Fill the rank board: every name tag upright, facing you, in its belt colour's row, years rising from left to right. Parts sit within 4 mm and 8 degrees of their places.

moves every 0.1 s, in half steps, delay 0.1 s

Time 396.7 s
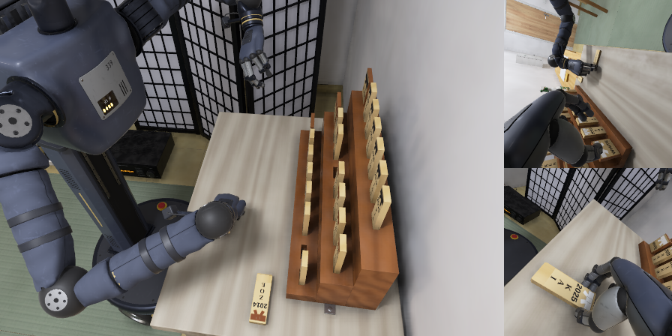C549 R473695366495600503515498599030t515523624i524569625m506569625r490540564l479539557e401664309 L502649458548584476545500589044t515483624i524424625m507424625r491460566l479461559e440616549

R496496497499500494500t503531489i498484495m499484494r500500497
R496488497498500486500l501501498
R501476494495500475500r500500497l500501498
R507466491494500469500
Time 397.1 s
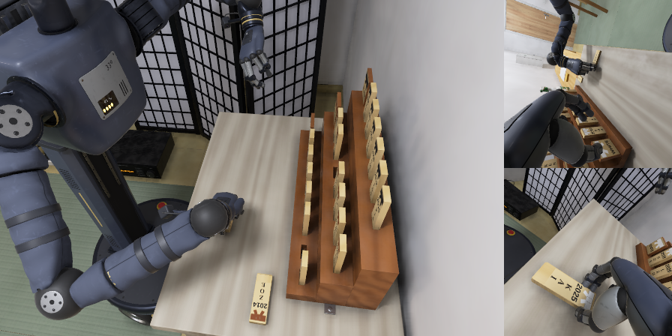C549 R474692365506600501515499599030t515524624i523569625m506569625r490540561l479540555e399663307 L502649458548584476545500589044t515483624i524424625m507424625r491460566l479461559e440616549

R514462486495500465500r500500497l500500498
R521460481495500463500
R527464479495500461500r500501498l500501498
R531466478495500461500
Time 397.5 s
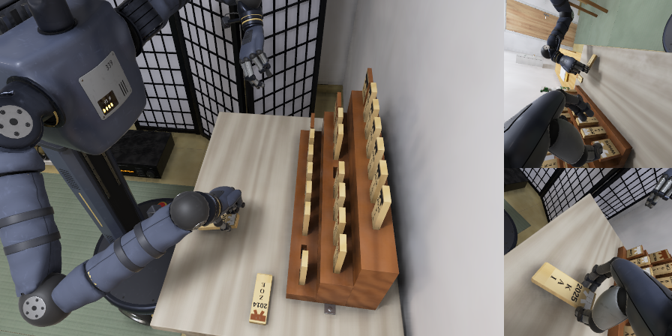C549 R480683362533594497514498599030t515524624i523569625m506569625r490541558l479540553e394661304 L502649458548584476545500589044t515483624i524424625m507424625r491460566l479461559e440616549

R531468478495500463500
R534472476493500463500r499501499l500501499
R534474474493500463500
R536476475495500463500
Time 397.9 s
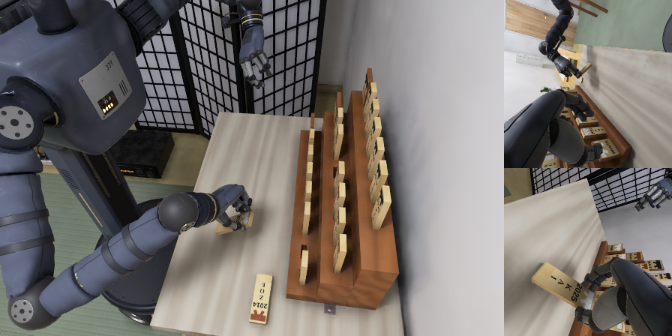C549 R489675357558581493514499599030t515524624i523569625m506569625r490542557l478542551e390661303 L502649458548584476545500589044t515483624i524424625m507424625r491460566l479461559e440616549

R538478475495500463500r500501499
R538480475493500463500
R540482475493500461500
R540484475495500461500
